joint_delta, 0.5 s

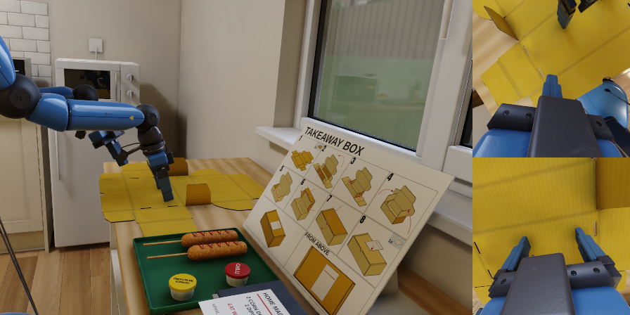R joints -21 22 63 -5 -71 22, 582 -46 18, 26 0 -97, 0 -100 0, 93. L joints -14 -8 105 3 -68 -33, 476 102 67, 46 -17 -87, -68 -70 -22, 0. Torso joints 757. Base. Camera 373 -1097 417, 37 89 -26, 93 -36 7

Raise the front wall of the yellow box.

R501510454501534502501 L468394533572572184501 T499 B500500500
